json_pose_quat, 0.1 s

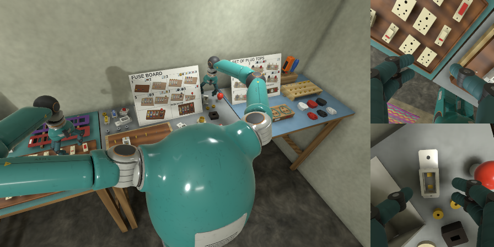R 597 -356 78, 8 -4 -100, -44 -90 0, 54, tips 0 -36 146, 12 35 147, -12 35 147. L 298 443 173, 1 1 -100, 54 -84 0, 49, tips 0 34 146, 12 -33 147, -12 -33 147. Base. Camera -309 201 856, 63 -28 -72, -35 -93 6
{"right": {"position": [0.597, -0.356, 0.078], "rotation": [0.009, 0.974, -0.224, 0.042], "gripper": 0.054, "thumb": [0.000, -0.036, 0.146], "index": [0.012, 0.035, 0.147], "middle": [-0.012, 0.035, 0.147]}, "left": {"position": [0.298, 0.443, 0.173], "rotation": [0.001, -0.960, -0.280, -0.005], "gripper": 0.049, "thumb": [0.000, 0.034, 0.146], "index": [0.012, -0.033, 0.147], "middle": [-0.012, -0.033, 0.147]}, "base": [0.000, 0.000, 0.000]}

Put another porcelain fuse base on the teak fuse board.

{"right": {"position": [0.597, -0.354, 0.071], "rotation": [0.010, 0.974, -0.223, 0.044], "index": [0.012, 0.035, 0.146]}}
